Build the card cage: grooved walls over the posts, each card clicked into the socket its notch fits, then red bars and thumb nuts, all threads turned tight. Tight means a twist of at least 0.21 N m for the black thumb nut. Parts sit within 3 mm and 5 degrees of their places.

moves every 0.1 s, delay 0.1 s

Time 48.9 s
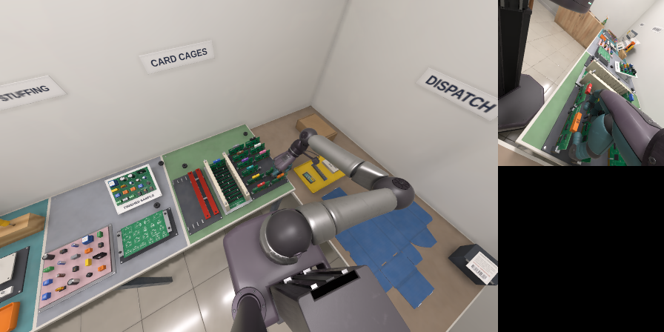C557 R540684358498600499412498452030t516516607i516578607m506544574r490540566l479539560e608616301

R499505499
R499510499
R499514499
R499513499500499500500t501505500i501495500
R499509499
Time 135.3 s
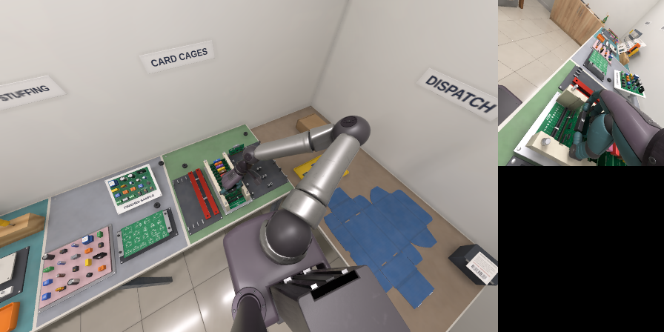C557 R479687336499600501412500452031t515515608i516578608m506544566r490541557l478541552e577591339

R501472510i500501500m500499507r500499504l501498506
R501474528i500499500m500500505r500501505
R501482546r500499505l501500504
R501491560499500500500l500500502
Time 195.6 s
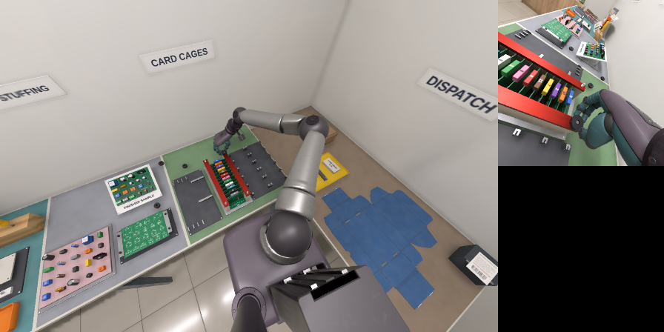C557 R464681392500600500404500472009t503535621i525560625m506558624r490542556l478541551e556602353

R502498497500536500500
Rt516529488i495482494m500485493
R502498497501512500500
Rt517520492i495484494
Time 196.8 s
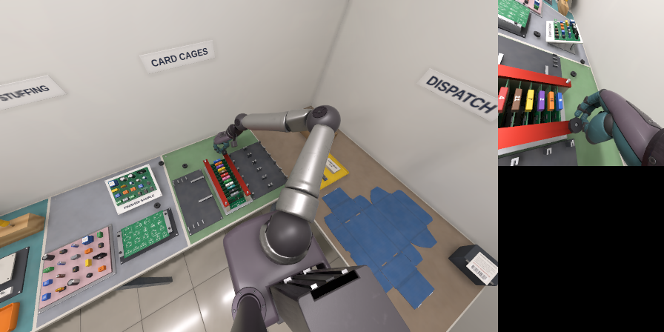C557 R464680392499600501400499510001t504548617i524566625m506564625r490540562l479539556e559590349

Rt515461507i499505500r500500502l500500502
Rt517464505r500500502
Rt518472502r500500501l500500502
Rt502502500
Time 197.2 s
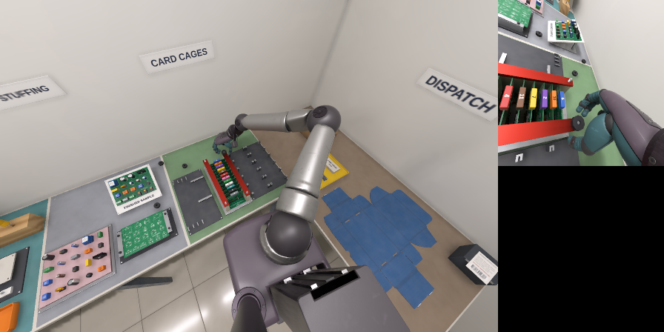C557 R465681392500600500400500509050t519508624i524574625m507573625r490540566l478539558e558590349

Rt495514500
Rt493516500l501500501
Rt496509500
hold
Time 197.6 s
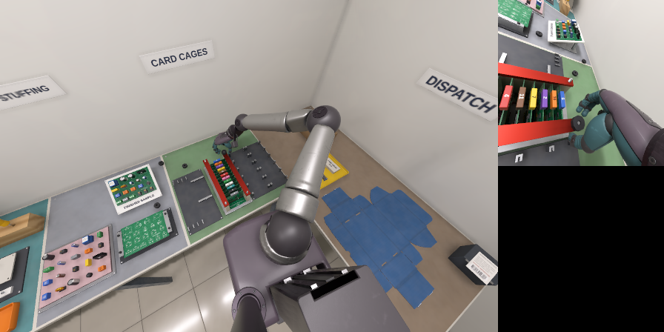C557 R465681392500600500400500509040t516518624i524574625m507573625r490540566l479539559e558590349

hold
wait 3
R500499499500497500500
R500499499500479500500
R500499499500459500500
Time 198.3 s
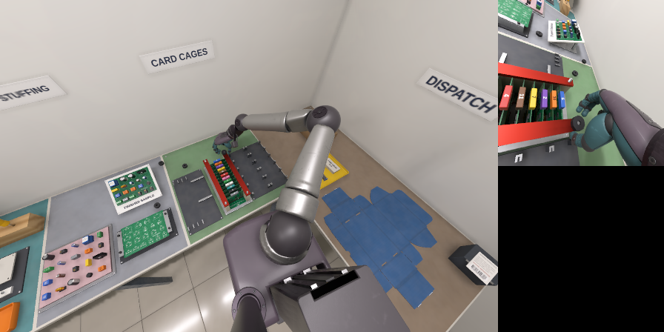C557 R465681392500600500400500507038t515520624i524574625m507573625r490540566l479539560e558592350

R500500500500443500500
R500500500500436500500
R500499499500434500500e446535520
R500499498499437500500
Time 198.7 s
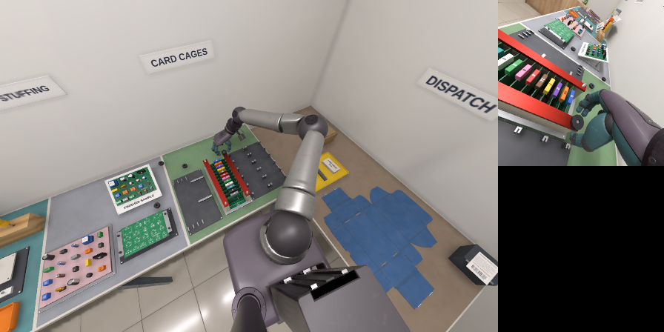C557 R464681392501600501410501457038t515520624i524574625m507573625r490540566l479539560e553603354

R500499497499454500500
hold
hold
hold
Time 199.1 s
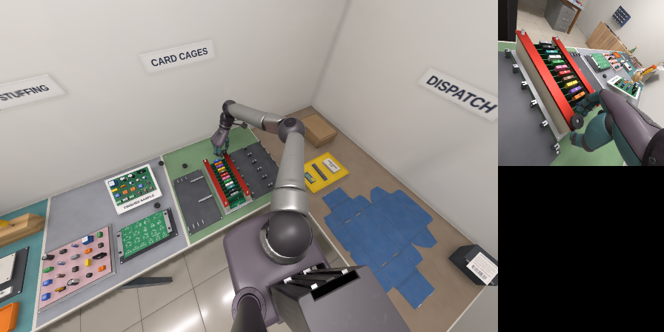C557 R465681392500600500447500415038t515520624i524574625m507573625r490540566l479539560e539609358

hold
hold
Rt500504500i500496500m500496500
hold
Rt500504500i500496500m500496500
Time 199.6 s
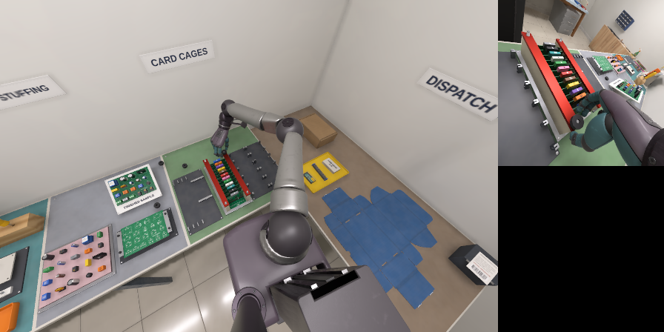C557 R464681392500600500449500414037t515521624i524573625m507572625r490540566l479539560e537609358

Rt500504500i500496500m500496500
Rt500504500i500496500m500496500
Rt500501500i500496500m500496500
R501499499t500499500i500496501m500496501
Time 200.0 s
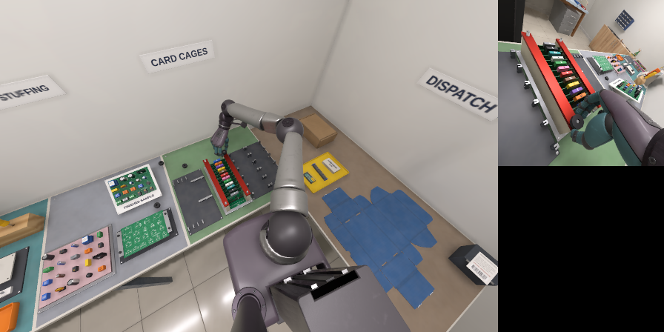C557 R464681392500600500449500414027t515525625i524567625m507567625r490540566l479539560e537609358

Ri500501500m500496500
Rm500495500
Rt500502500i500498500m500499500
Rt501515496i499491498m499494497r500500498l500500499
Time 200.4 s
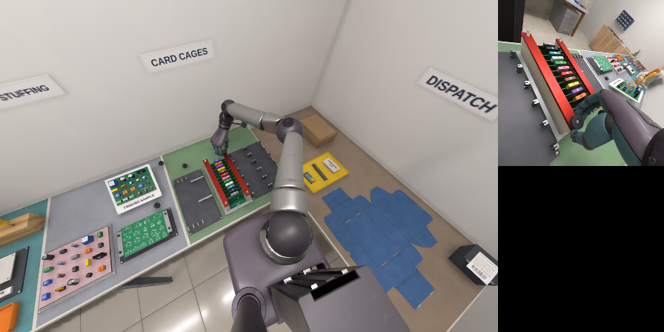C557 R465681392500600500449500414026t515524625i524567625m507563626r490540566l479539560e537609358

Rt502523493i498487497m499490495r500500497l500500497
R501499500500506500500t502519495i499490497m499491496l501500497
R501499499500516500500t503521494i498488497m500490496r500500497
R501499499500526500500t504524492i498486496m499488495r500500497l501501498
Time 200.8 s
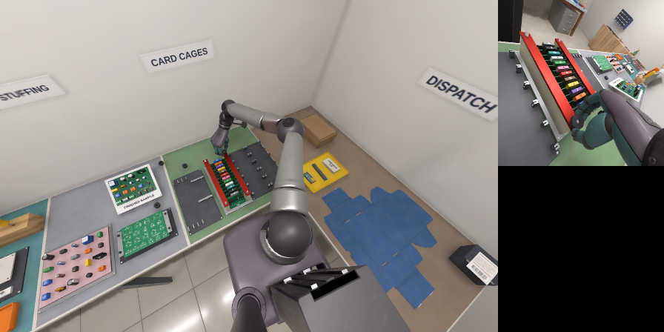C557 R465681392500600500447500415021t514527624i524564625m506562625r490540563l479539557e538609358

R501499499500532500500t505528490i497485495m499486494l500500498
R500499499500529500500t507531488i497483494m499485493r500500497l500500498
R500499499500519501500t510534486i496481493m500485492l500500498
Rt513533486r500501497l500501498
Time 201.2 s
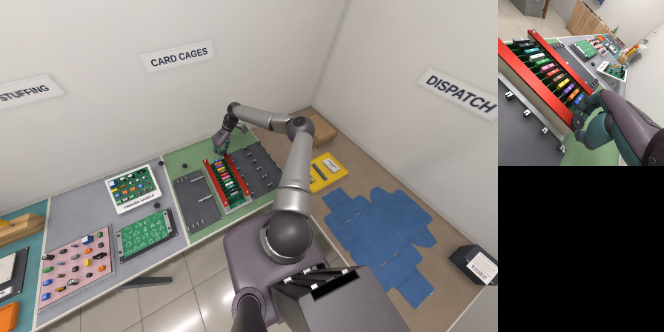C557 R465681392501600499422500438018t507529623i525563625m506560625r490540560l479540554e547606356

Rt515533486l500501498
Rr500501498l500501498
hold
R501499498501502500500
R501499498501510500500t516533486i497480492m499487494r499501499l500501499e509499498
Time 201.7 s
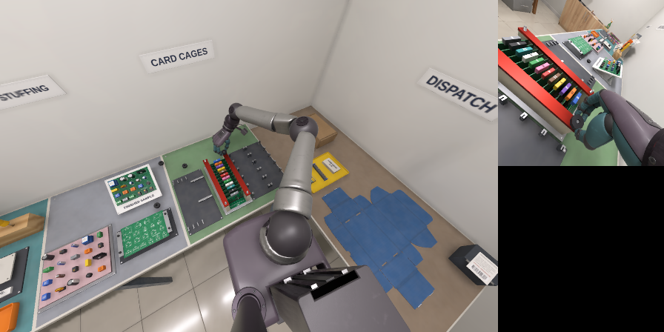C557 R464681392500600500420500440017t509530623i524563625m506559624r490541557l478541552e549606356

R501499498500520500500
R501499498500527500500
R501499498500528500500t517533486r500502499
R501499497500521500500
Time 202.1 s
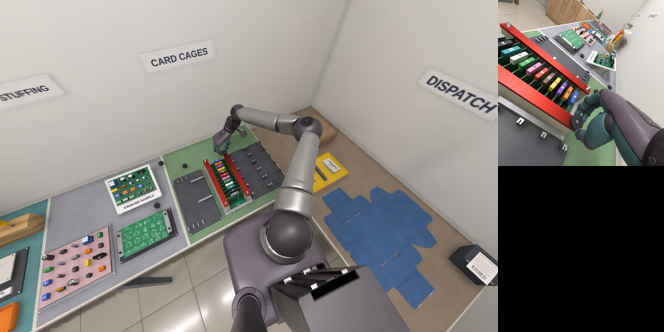C557 R464681392500600500411500454016t508530623i524563625m506558624r490542556l478542551e553604354

Rt519533485
R501499497500506500500
Rt520534485
hold
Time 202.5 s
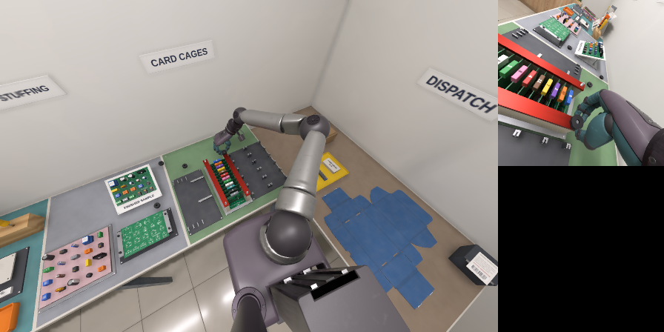C557 R464681392500600500405500470016t508529623i524562625m506559624r490543556l478542551e556601353

Rt520534485
R500499497500505500500
R500499497500513500500t521534484
R500499497500520500500
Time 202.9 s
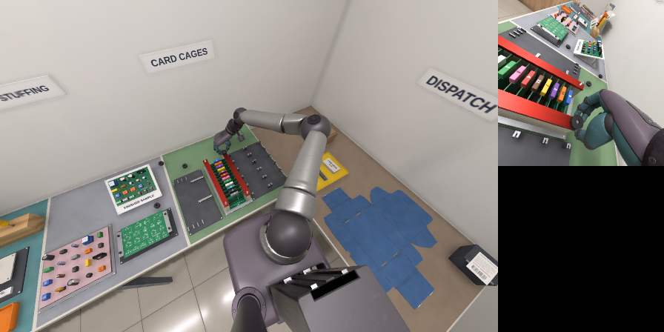C557 R465681392500600500403500475016t509529623i524562625m506559624r490543556l478542551e557600352

R500499497500525500500
R500499497500518500500e505486495
R500499496500502500500i496480491
R500499495500497500500
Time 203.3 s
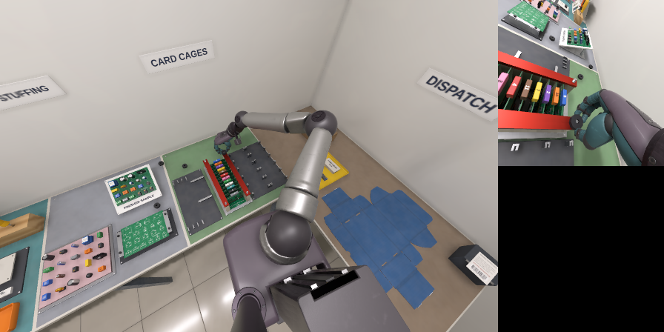C557 R465681392500600501400500494015t509530623i524563625m506557624r490543556l478542551e559596350

R500499495499504500500
R500499495499511499500t511518495i498489497m500495498
Rt499500500i501500500m500501500
Rt501498500i501502500m500502500
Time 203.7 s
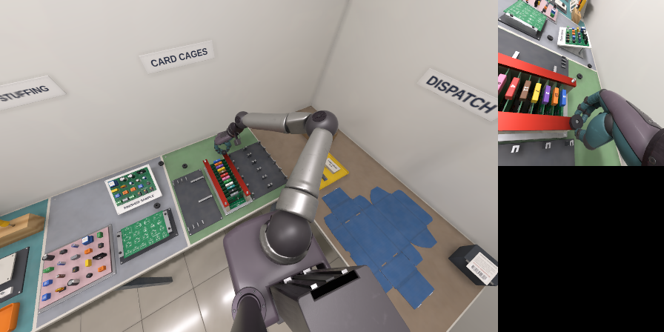C557 R465681392500600500400500498016t508530623i524563625m506558624r490543556l478542551e559595350

R500499496500502500500t502496500i500504500m500503500
Rt505491500i500510500m500512500r500499502l500499501
Rt507486501i500513500m501519500r500496504l501497503
Rt507487501i500509500m501517500r500499505l500499504
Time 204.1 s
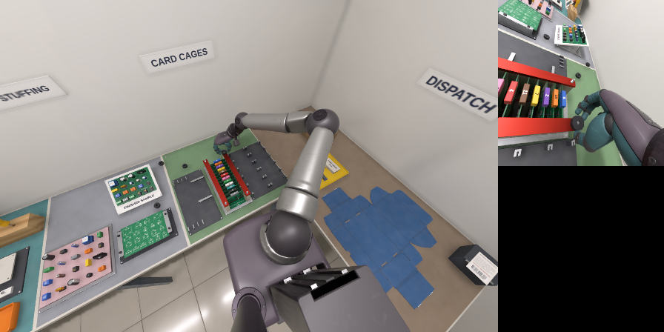C557 R465681392500600500400500501031t510523623i524571625m506567624r490543557l478541551e559593350

Rt504495501i499504500m500507501r500499503l500499503
Rt501501501r500501504l501500505
Rt500503500
Rm500499500r500501503l501500504
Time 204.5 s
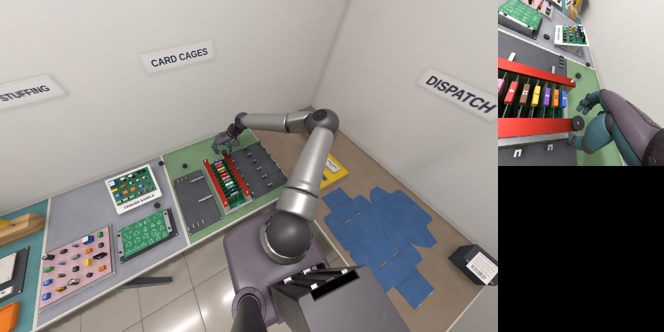C557 R465681392500600500400500501047t515516625i524577625m506578625r490541563l479539558e559593350

Rr500500502
R499492499
R496479498500499500500r500499501
R482472497500496500500r500499501
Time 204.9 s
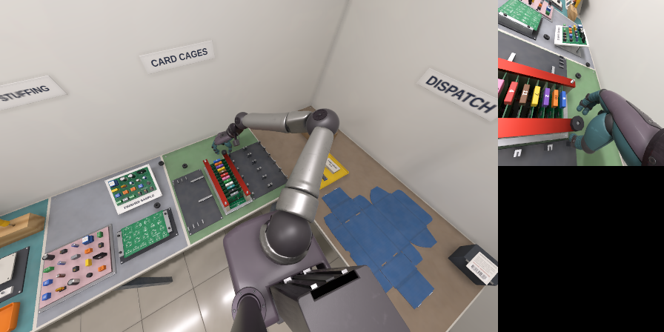C557 R464680392500600500400500501046t515516624i523577625m506578625r490541565l479539559e559593350

R461475494500490500500
R440484491500485500500
R425492489500481500500e440518521
R419497488500480500500e430523520
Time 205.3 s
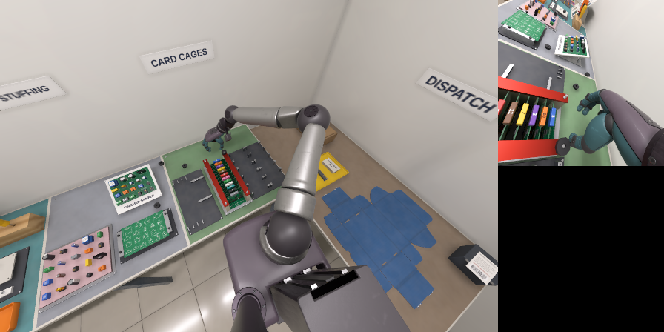C557 R451673390500600500401500489046t515516624i523577625m506578625r490541566l479539560e551591352

R417499487500479500500e423527516
R417501487501479500500e417527510
R417503487501479500500e411531503
R426512489501482500500
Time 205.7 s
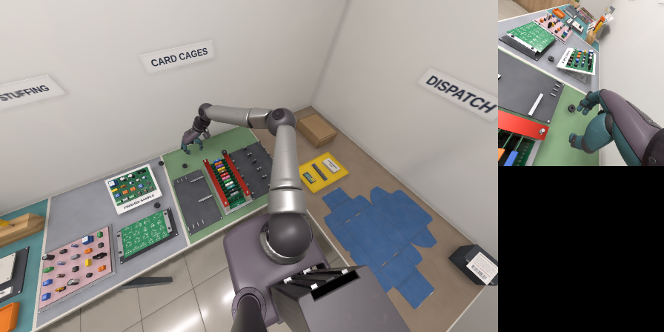C557 R424673387500600500406500466046t515516624i523577625m506578625r490541566l479539560e528599358

R442526490500485500500
R463539493500490500500
R481548496
R493549498
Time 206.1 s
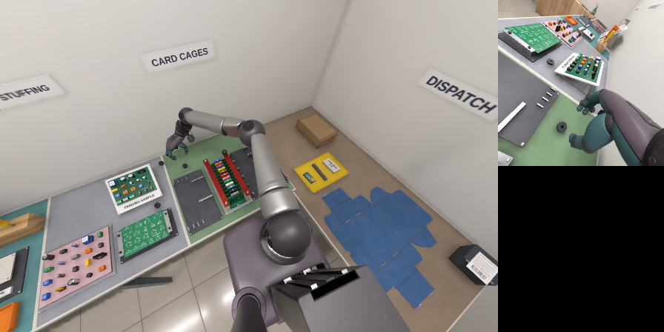C557 R406681384501600500413501451046t515516624i523577625m506578625r490541566l479539560e504610356

R499545499
R501533499
R501519499
hold
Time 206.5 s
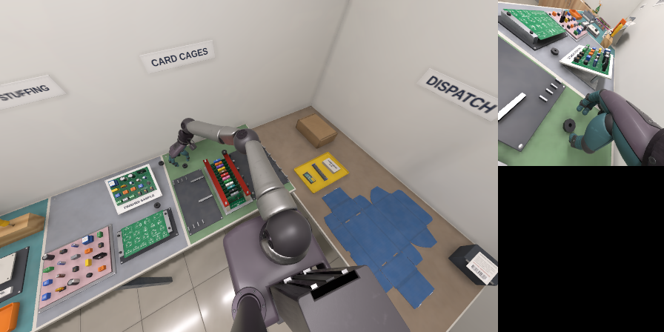C557 R405696384501600500413501450046t515516624i523577625m506578625r490541566l479539560e498619354

hold
hold
R502499500
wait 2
R502498500
R502498500
hold
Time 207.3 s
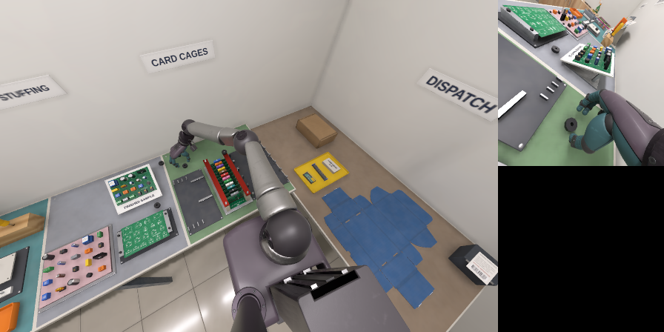C557 R405697384501600500413501451046t515516624i523577625m506578625r490541566l479539560e498620354

hold
R503506499
R503512499
R504518498
R503518498t500505500i500494500m500494500
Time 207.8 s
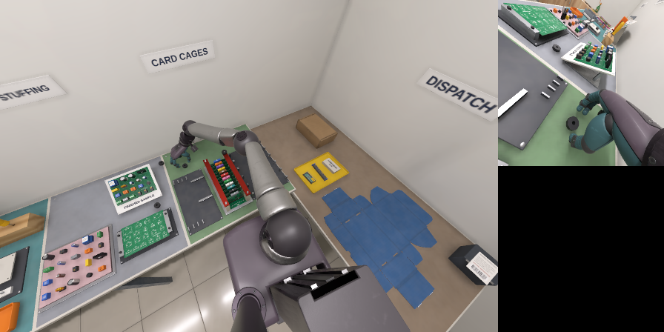C557 R405700384501600500413501451046t515516624i523577625m506578625r490541566l479539560e498622354

R503513498t500512500i500488500m500488500
R502506499i500488500m500488500
Rt500509500i500495500m500495500
Rt500503500i500497500m500496500
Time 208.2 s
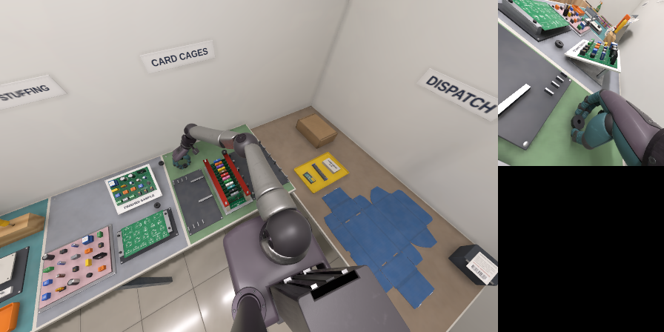C557 R406703384501600500413500451025t515526624i524566626m506566625r490541566l479539560e498624354

Rt501503499i500497499m500498499
Rt501509497i499493498m500495498r500500497l500500497
Rt502515495i499491497m500493497
R501497499r500500497
R501486499t502515496i499491498m500493498r500500497l501501498
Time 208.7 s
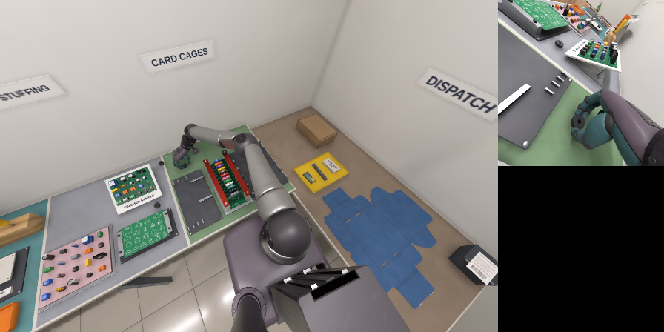C557 R406703384501600500413501451022t515528624i524565625m506564625r490541563l479540557e498624354

R501471499l501501498
R502452500i498490498r500500497l501501498e509475505
R503437499500499501500r500500497l500500498e513468506
R509429498500495501500
